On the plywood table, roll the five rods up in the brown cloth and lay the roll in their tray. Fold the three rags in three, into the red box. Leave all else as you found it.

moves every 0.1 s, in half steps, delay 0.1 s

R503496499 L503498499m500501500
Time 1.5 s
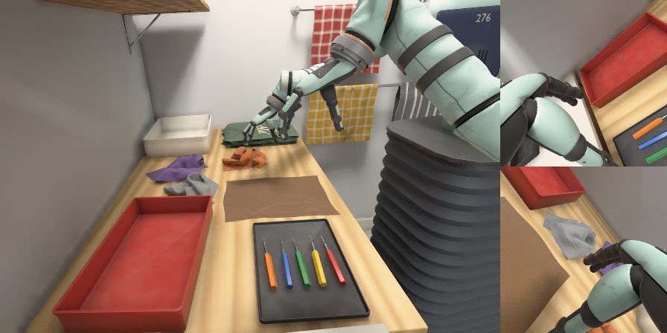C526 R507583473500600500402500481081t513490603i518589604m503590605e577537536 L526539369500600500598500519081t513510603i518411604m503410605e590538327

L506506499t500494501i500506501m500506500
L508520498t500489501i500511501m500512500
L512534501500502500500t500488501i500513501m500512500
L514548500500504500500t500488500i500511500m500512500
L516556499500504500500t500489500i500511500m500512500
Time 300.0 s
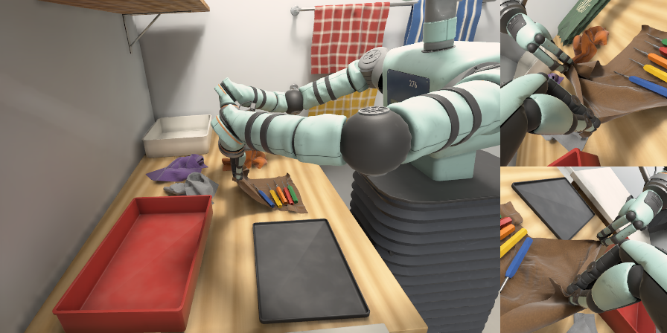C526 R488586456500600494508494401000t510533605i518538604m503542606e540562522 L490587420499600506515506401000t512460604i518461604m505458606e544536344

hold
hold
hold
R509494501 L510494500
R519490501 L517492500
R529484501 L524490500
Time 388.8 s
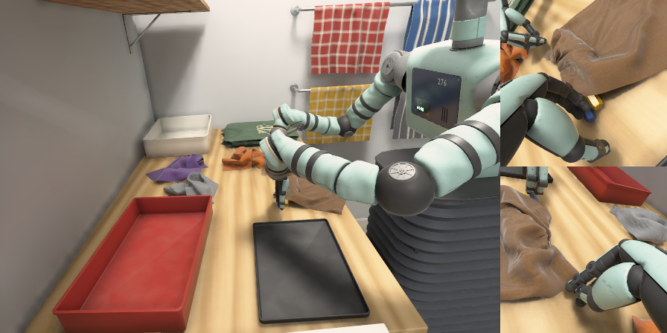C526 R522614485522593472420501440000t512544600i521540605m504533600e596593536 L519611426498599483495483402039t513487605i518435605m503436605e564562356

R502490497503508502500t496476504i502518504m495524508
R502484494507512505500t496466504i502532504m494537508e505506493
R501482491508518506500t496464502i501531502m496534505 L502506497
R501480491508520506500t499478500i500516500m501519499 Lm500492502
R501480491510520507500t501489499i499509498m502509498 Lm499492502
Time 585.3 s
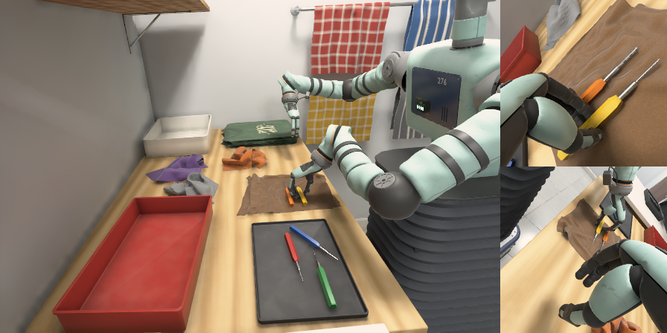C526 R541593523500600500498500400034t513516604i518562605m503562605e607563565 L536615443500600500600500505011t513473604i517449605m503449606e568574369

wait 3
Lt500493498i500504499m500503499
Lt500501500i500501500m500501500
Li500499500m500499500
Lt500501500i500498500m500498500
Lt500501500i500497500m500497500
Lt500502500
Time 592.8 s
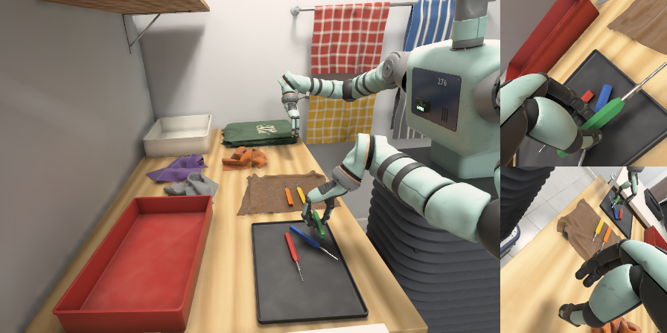C526 R541593523500600500498500400034t513516604i518562605m503562605e607563565 L538605396500600499600500505011t512473604i518450606m503448605e584561325

L510496570
L510496570
L510498570e465516568
L510496570e468512568
L510496570e473514571
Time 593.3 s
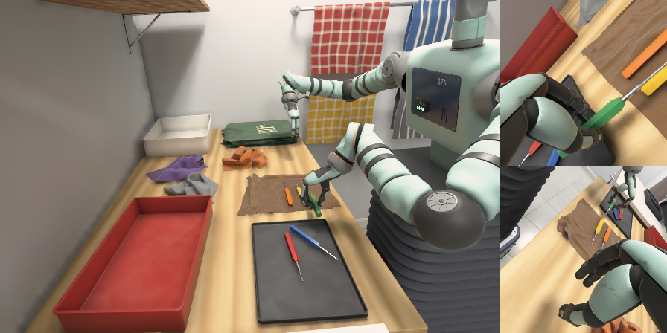C526 R541593523500600500498500400034t513516604i518562605m503562605e607563565 L540605416500600499600500505011t512473604i518450606m503448605e573568343

L511496568e478514570
L511496568e481510570
L511506568
L510514563502498501500
L509516547
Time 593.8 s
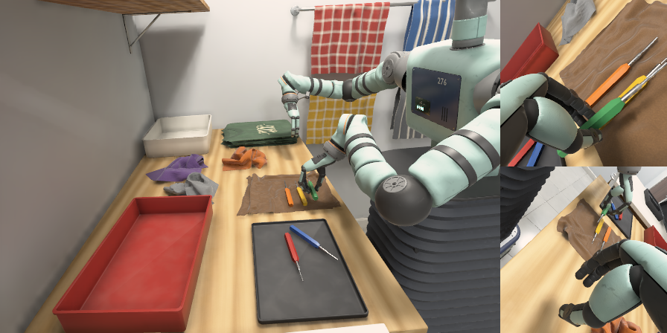C526 R541593523500600500498500400034t513516604i518562605m503562605e607563565 L542606436501600499600499505011t512473604i518450606m503448605e567572363

L506512531
L505506513
hold
hold
L501496498
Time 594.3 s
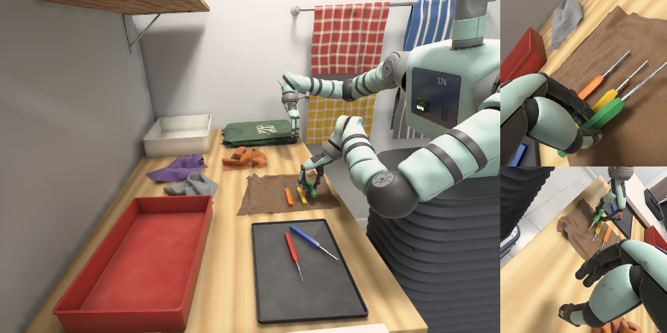C526 R541593523500600500498500400034t513516604i518562605m503562605e607563565 L543610444500600500600500506011t512473604i518450606m503448605e567574371

Lt503486496
L501500498
L502506497
L504510498
L504514498500502500500
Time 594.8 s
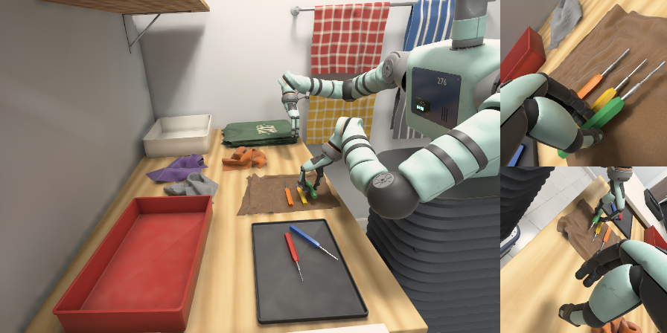C526 R541593523500600500498500400034t513516604i518562605m503562605e607563565 L543611444500600500600500506011t513473605i518450606m503449605e568575370

L504514498
L503514499
L503510499
L502506497502500501500
hold
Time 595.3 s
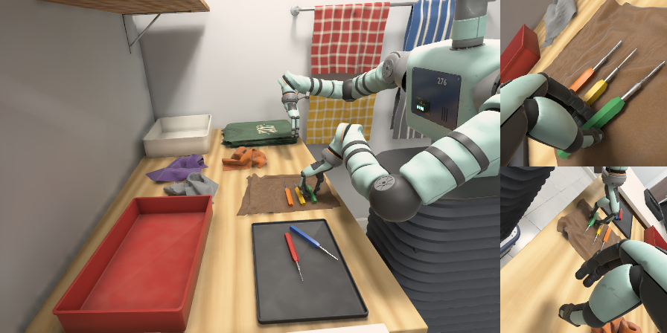C526 R541593523500600500498500400034t513516604i518562605m503562605e607563565 L543615444500600500600500505011t513473605i518450606m503449605e569576370

hold
Lt501485495i499512496
hold
Li500511496
Lt501489497i500507497m501502499
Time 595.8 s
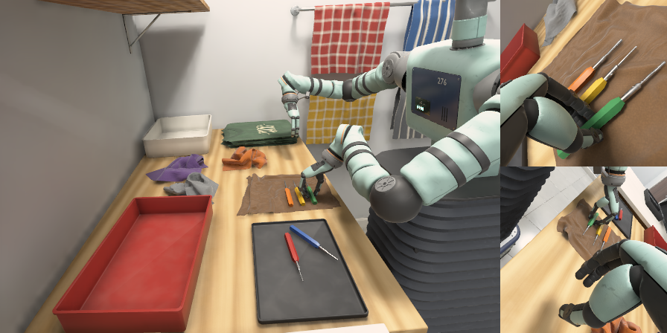C526 R541593523500600500498500400034t513516604i518562605m503562605e607563565 L543616444500600500600500505011t512473605i517450606m503449605e569576370

Lt501497499i500500499m500499500
Lt500503500i500495499m500497500
Lt500504500m500497500
Li500496500m500497500
Li500498500m500499500
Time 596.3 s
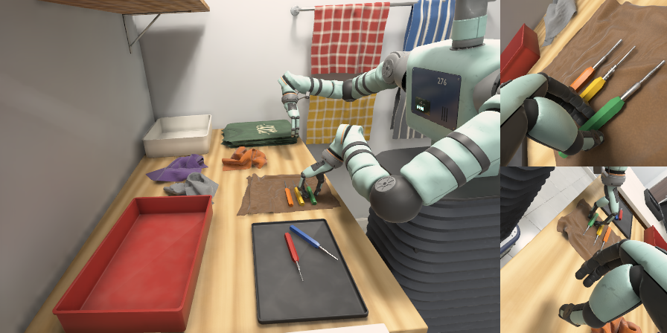C526 R541593523500600500498500400034t513516604i518562605m503562605e607563565 L543615444500600500600500505018t512476605i518446605m503446605e569576370

hold
hold
hold
hold
hold
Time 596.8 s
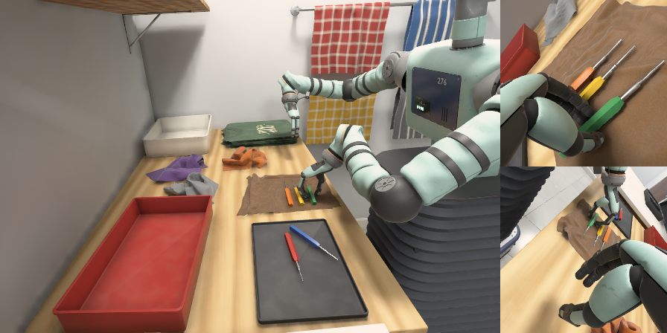C526 R541593523500600500498500400034t513516604i518562605m503562605e607563565 L543615444500600500600500505020t512477605i518444605m503445605e569576370

L503480499m500499500
L501464496e490486500
L494458481
L486460464
L478474448500498500500
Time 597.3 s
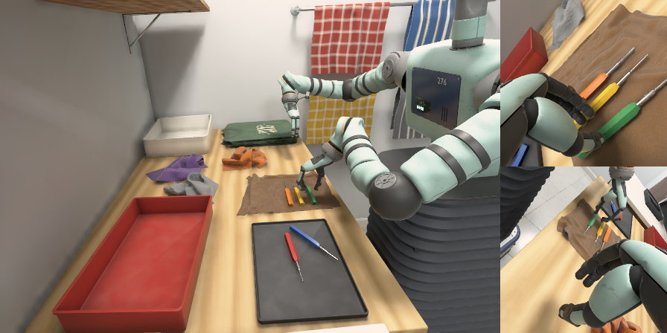C526 R541593523500600500498500400034t513516604i518562605m503562605e607563565 L542608441500600500600500505020t512477605i518444605m503444605e567574368

L473488437
L473494433500498500500
L473496433
L472496435500498500500
L472494435498496499500
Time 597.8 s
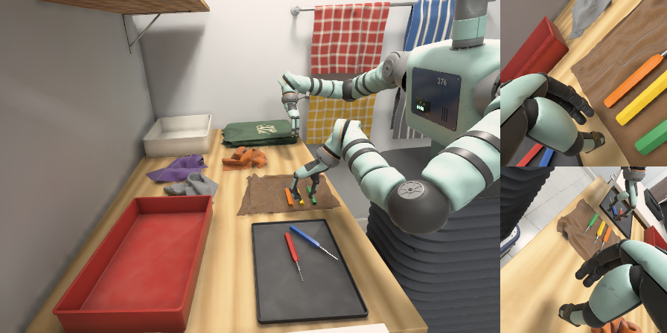C526 R541593523500600500498500400034t513516604i518562605m503562605e607563565 L534606424500600501600500506020t512477605i518444605m503444605e569570353

L472494435
L472494435499498502500e516476448
L472496432e517474451
L472496435500496500500
L472496435
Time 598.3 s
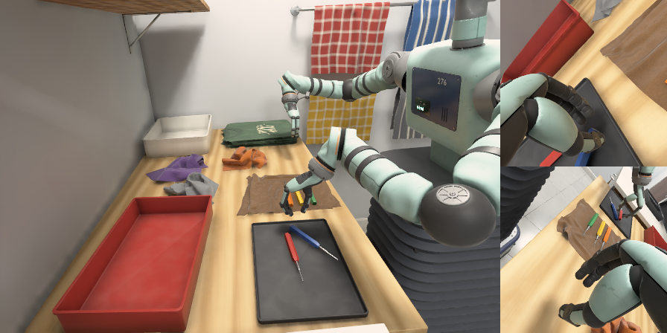C526 R541593523500600500498500400034t513516604i518562605m503562605e607563565 L526606406500600500600500509020t512477605i518444605m503444605e574564338

L474502436
L479520442
L484536453
L492538473
L500532490
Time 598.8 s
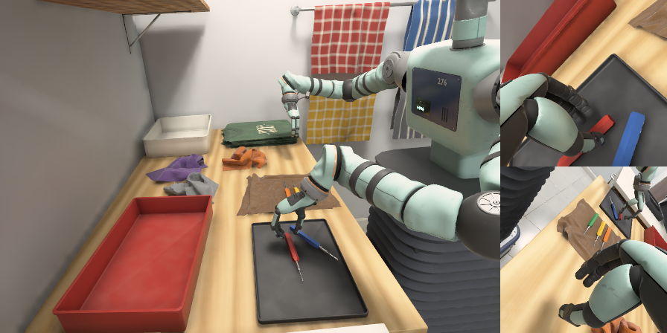C526 R541593523500600500498500400034t513516604i518562605m503562605e607563565 L520611391500600500600500510020t512477605i518444605m503444605e581561328

L501516498
L503502499
hold
hold
hold
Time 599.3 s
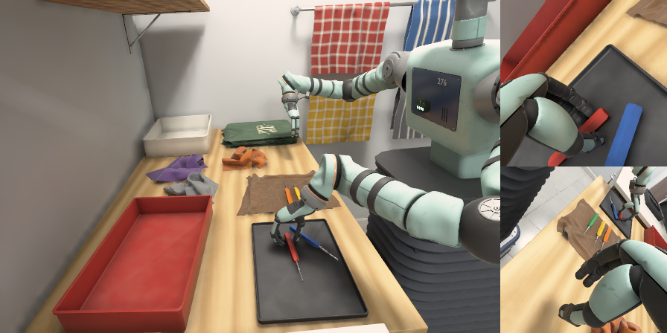C526 R541593523500600500498500400034t513516604i518562605m503562605e607563565 L520615390500600500600500510020t512477605i518444605m503444605e582563328

Lt500496500i500502500m500503500
Lt500494500i500504500m500505500
Li500504500m500505500
Lt500495500i500504500m500505500
Lt501495498i500502499m500501499
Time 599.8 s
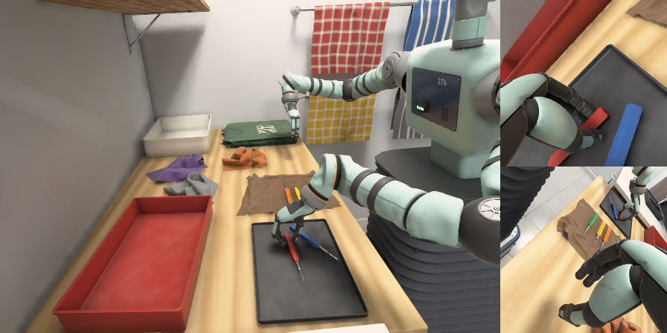C526 R541593523500600500498500400034t513516604i518562605m503562605e607563565 L520615390500600500600500510013t512474605i518447605m503448606e582563328

Lt501488496i499506498m500503498
Lt502481493i499510496m500505497
Lt502481493i499512496m501507497
hold
hold
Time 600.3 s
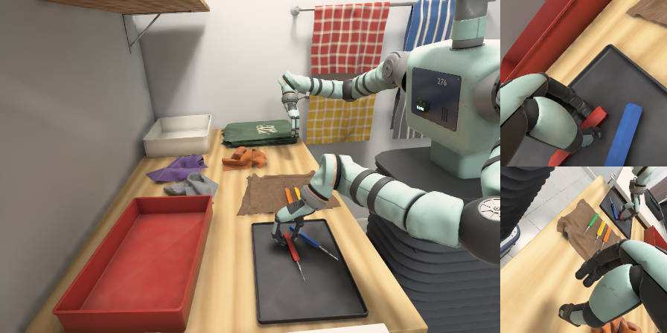C526 R541593523500600500498500400034t513516604i518562605m503562605e607563565 L520615390500600500600500510011t513471604i517448605m504448605e582564328

hold
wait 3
L503480499500498500500
L503460502
L503454517
L505456535502500501500
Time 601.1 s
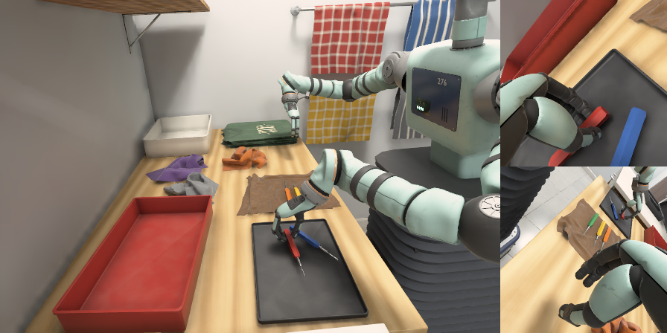C526 R541593523500600500498500400034t513516604i518562605m503562605e607563565 L520611390500600500599500511011t513471604i517448605m504448605e581562328

L508470555e467496533
L508486569500502500500
L509494575
L510494573
L512494571500502500500
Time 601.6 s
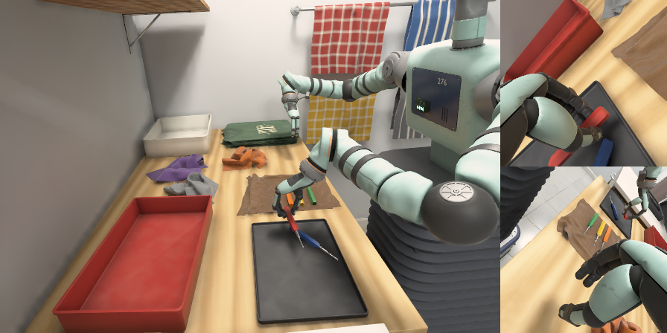C526 R541593523500600500498500400034t513516604i518562605m503562605e607563565 L521605406500600500600500510011t513471604i517448605m504448605e573562339

L510494573
L510494573502502501500
L510494573
L512494571500502500500
L512492571
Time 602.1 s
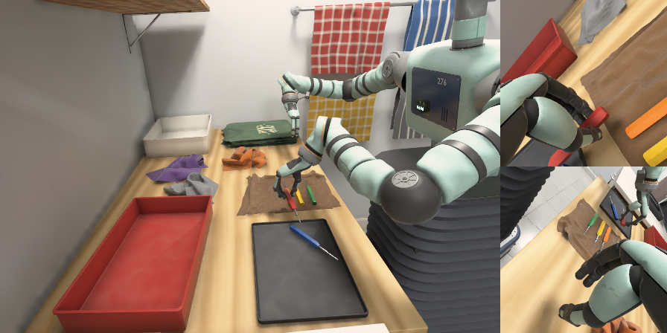C526 R541593523500600500498500400034t513516604i518562605m503562605e607563565 L524604427500600500600500508011t513471604i517448605m504448605e565566356

L510492573502502501500e485496567
L510494573e487494569
L512494571502502501500
L510494573t501483494i500512496
L510496573500502500500
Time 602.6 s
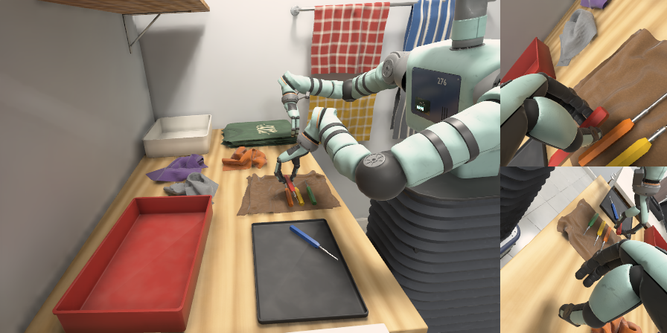C526 R541593523500600500498500400034t513516604i518562605m503562605e607563565 L526603448500600500600500507011t513471604i517448605m504448605e562566375

L510498570
L509510567501502503500
L506522562
L504522547
L504516529
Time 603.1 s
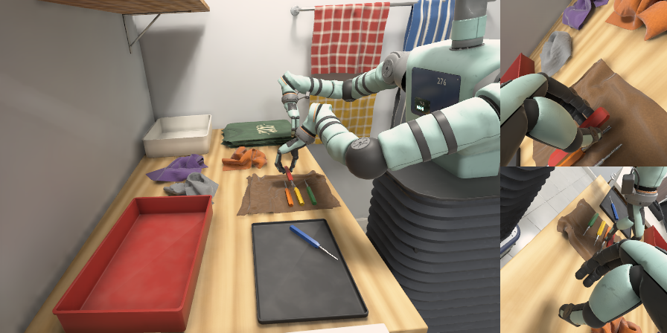C526 R541593523500600500498500400034t513516604i518562605m503562605e607563565 L528606468500600499600500506011t512471604i518448605m504448605e563565395

L503508514
hold
hold
hold
L505500496
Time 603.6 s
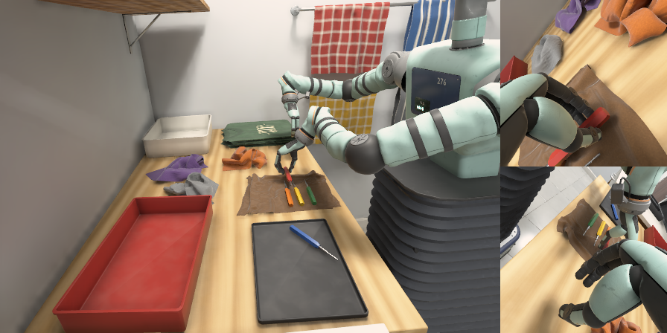C526 R541593523500600500498500400034t513516604i518562605m503562605e607563565 L528609472499600500600501506011t512471604i518448605m504448605e565565399

L508506496
L508510496501502498500
L506514495e499500497
L506518495
L503516495
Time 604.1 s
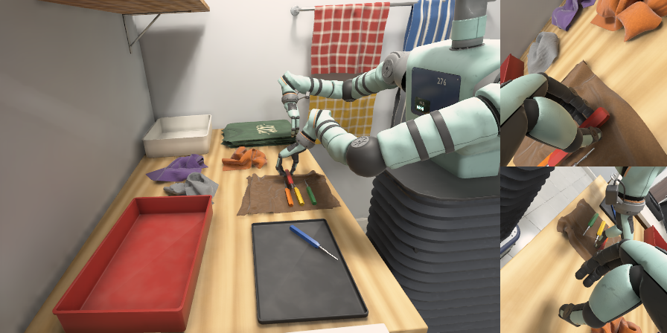C526 R541593523500600500498500400034t513516604i518562605m503562605e607563565 L529612472500600500600500505011t512471604i518448605m504448605e565566398

L502512497
L503508499
hold
hold
hold
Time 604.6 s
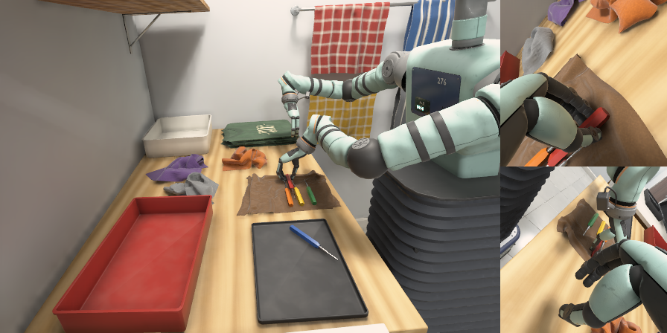C526 R541593523500600500498500400034t513516604i518562605m503562605e607563565 L529616472500600500600500505011t512471604i518448605m504448605e566567398

Lt501491497i500506498m500504499
Lt499500500i500501500m500501500
Lt500501500i500499500m500499500
Lt500501500i500498500m500498500
Lt500501500i500497500m500497500
Lt500501500
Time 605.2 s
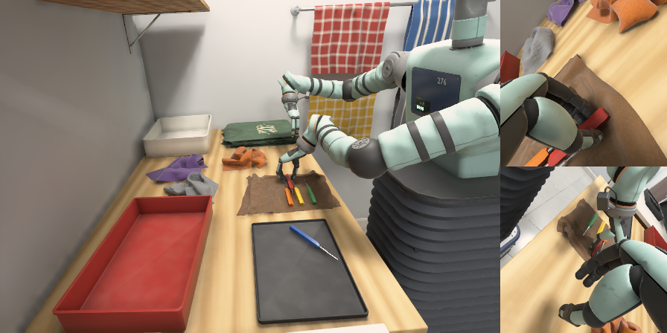C526 R541593523500600500498500400034t513516604i518562605m503562605e607563565 L529616472500600500600500505015t512474605i518446605m504446606e566567398

hold
Lt501502500i499500500m500501500
Lm500501500
hold
Lt500501500m499500500
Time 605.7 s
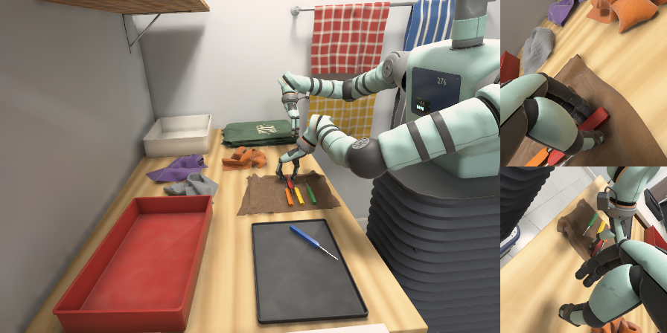C526 R541593523500600500498500400034t513516604i518562605m503562605e607563565 L529616472500600500600500505018t513476605i517445605m504445606e566567398

hold
hold
L501478498t500501500i500499500m500499500
L502460494500498500500
L502458472500494500500
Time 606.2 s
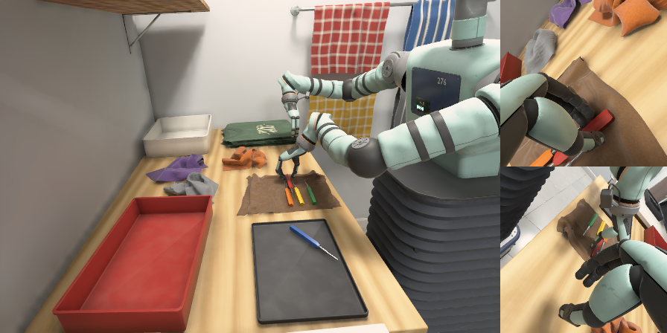C526 R541593523500600500498500400034t513516604i518562605m503562605e607563565 L529613472500600501600500505019t513477605i517445605m503445606e565567398

L501464450499488502500
L501476435499484502500e492504455
L501490425498482499500
L501496421498482499500
L500496420500482500500
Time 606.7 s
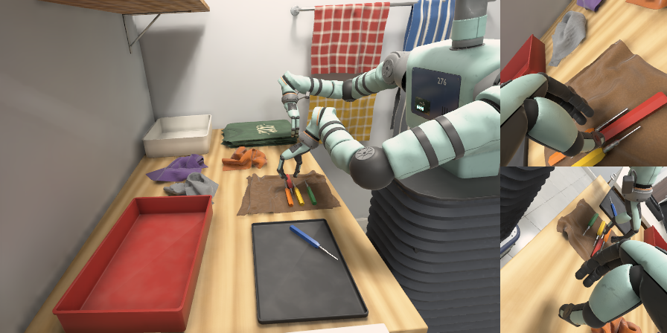C526 R541593523500600500498500400034t513516604i518562605m503562605e607563565 L529606456500600501598500518020t512477605i517444605m503444606e563568387

L500496420498480499500
L501496421498480499500e506508446
L501498421498482499500
L500498420498482499500
L500496420498480499500
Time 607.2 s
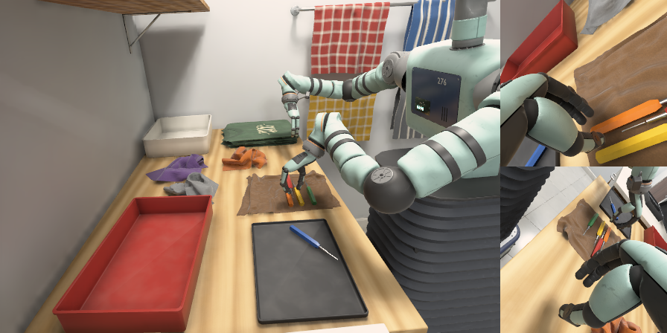C526 R541593523500600500498500400034t513516604i518562605m503562605e607563565 L528606434500600501594500535020t512477605i517444605m503444606e565571371

L500496420498480499500
L500496422500480500500
L500496422499480502500
L500498420497482501500
L499502421498482499500
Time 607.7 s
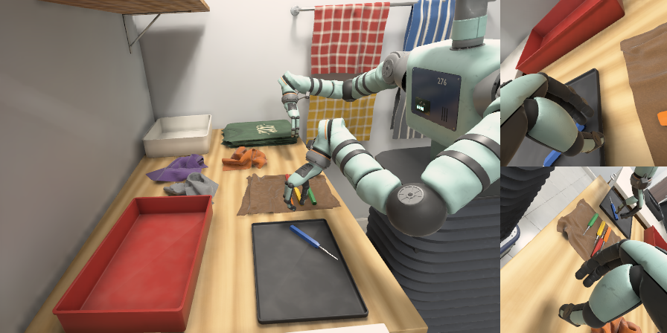C526 R541593523500600500498500400034t513516604i518562605m503562605e607563565 L528605412499600501586500552020t512477605i517444605m503444606e570572355

L493518432498488499500
L490536444
L494538467500498500500
L499532487
L502518497
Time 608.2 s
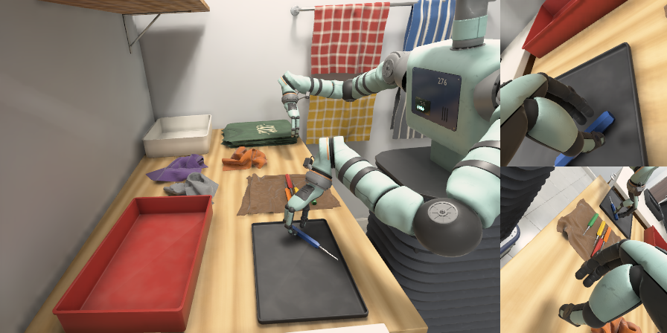C526 R541593523500600500498500400034t513516604i518562605m503562605e607563565 L526613398500600500582500558020t512477605i517444605m503444606e576573344

hold
hold
Lt500496500i500503500m500504500
Lt500494500i500505500m500506500
Lt500494500i500505500m500506500
Li500505500
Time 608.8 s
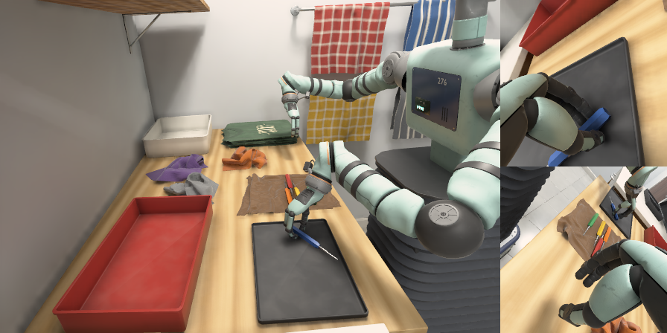C526 R541593523500600500498500400034t513516604i518562605m503562605e607563565 L526615398500600500582500558015t513474605i517446605m503447606e577574344

Lt500495499i500502500m500502499
Lt501488496i500506498m500504498
Lt502481493i500510496m500506497
Lt502480492i500512495m500508496
Lt502480492i499513495m501509496
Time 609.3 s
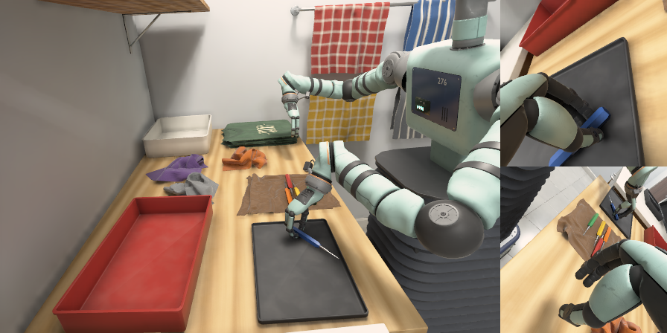C526 R541593523500600500498500400034t513516604i518562605m503562605e607563565 L526615398500600500582500558011t513472605i518449606m503449606e577574344

hold
hold
hold
hold
hold
L501480498
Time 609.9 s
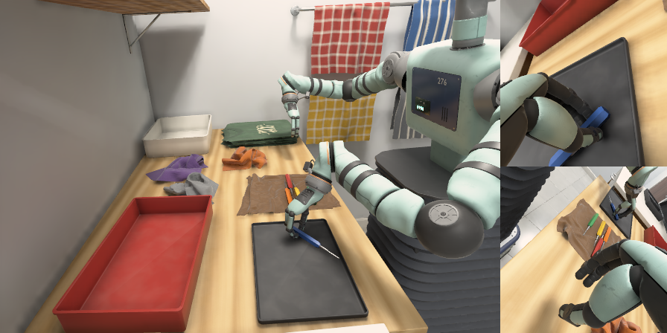C526 R541593523500600500498500400034t513516604i518562605m503562605e607563565 L526615398500600500582500558010t513472605i517449605m504449606e577574344

L501460503
L504454519500506500500e480482511
L508456537500510500500
L510470556500514500500
L513486570500518500500
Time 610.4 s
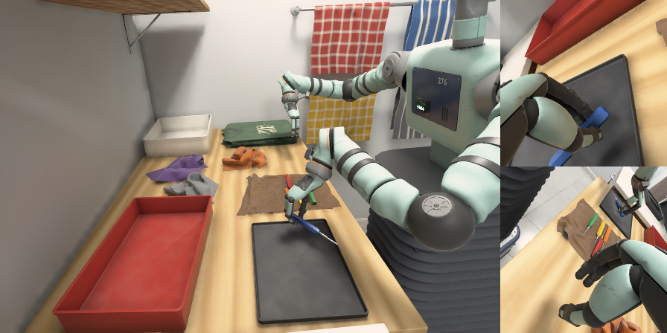C526 R541593523500600500498500400034t513516604i518562605m503562605e607563565 L526606402500600500584500555010t513472604i517449605m504449606e574571346

L515494573500520500500
L513494572500520500500
L516494572500520500500
L515492573502520501500
L515492573502520501500
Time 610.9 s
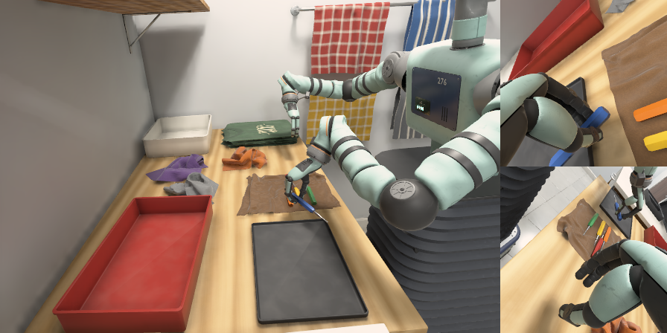C526 R541593523500600500498500400034t513516604i518562605m503562605e607563565 L530604423500600499592500538010t513472604i517449605m504449606e568572360

L513494572502520501500
L514494571502520501500
L516492572501520498500
L513492572501520498500
L513494572502520501500
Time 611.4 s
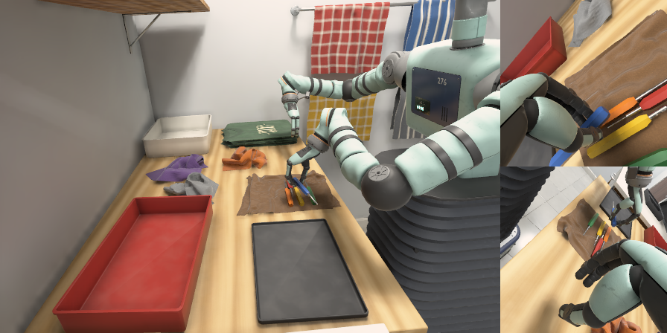C526 R541593523500600500498500400034t513516604i518562605m503562605e607563565 L533603444500600499598500520010t513472604i517449605m504449606e565572375

L514498571502518501500e494486551
L514504571502514501500t501481493m500508497e496486555
L514516568502508501500
L513526562
L510524546
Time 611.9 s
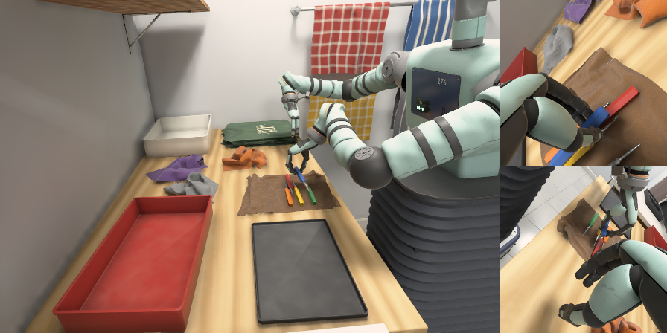C526 R541593523500600500498500400034t513516604i518562605m503562605e607563565 L536605464500600499600500505010t513472605i517449605m504449606e565569391

L507514529
L505506513
hold
hold
L501496498
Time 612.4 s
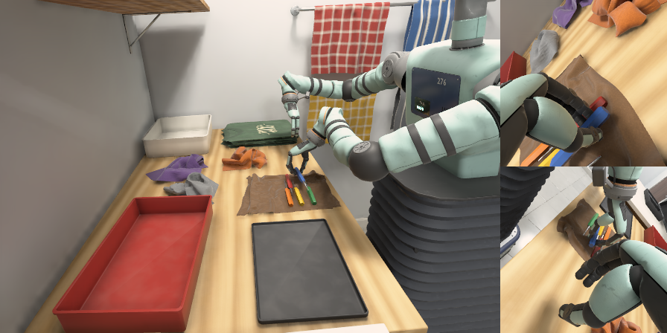C526 R541593523500600500498500400034t513516604i518562605m503562605e607563565 L537610472500600500600500505010t513472605i517449605m504449606e567569398

L503496499500502500500
L501500498500506500500
L499506497501508498500
L501508496501508498500
L501512496500508500500
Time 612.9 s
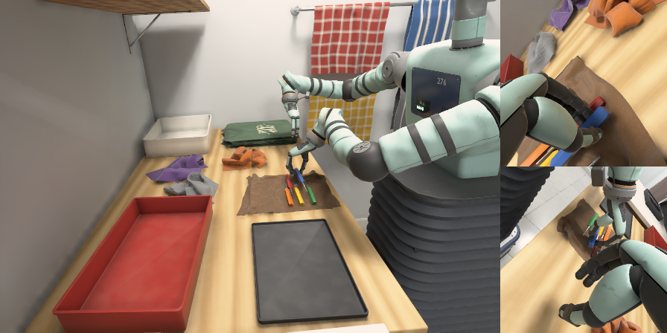C526 R541593523500600500498500400034t513516604i518562605m503562605e607563565 L537611472500600500600500502010t513472605i517449605m504449606e566569397

L501514498
L503512499
L503508499
L502506497
L502502497t500481492i500513495
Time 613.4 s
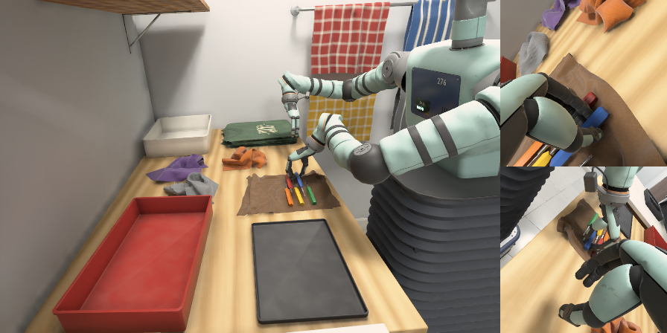C526 R541593523500600500498500400034t513516604i518562605m503562605e607563565 L537615472500600500600500498010t513472605i517449605m504449606e567570397

hold
hold
Lt500490497i500506498m500504498
Lt501500500i499500500m500501500
Lt501501500i500499500m500499500
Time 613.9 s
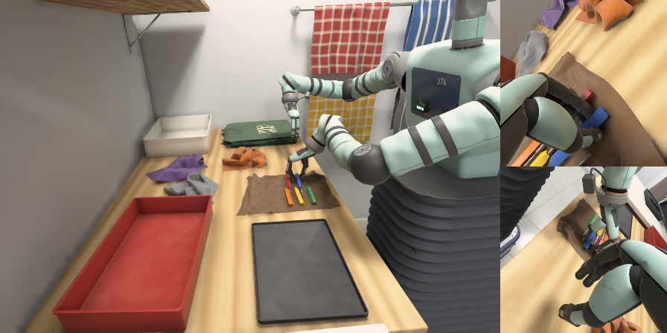C526 R541593523500600500498500400034t513516604i518562605m503562605e607563565 L537616472500600500600500498011t512472604i518449605m504449606e567570396

Lt501501500i500498500m500498500
Lt500501500i500498500m500497500
Lt500502500i500497500m500497500
hold
Li500499500
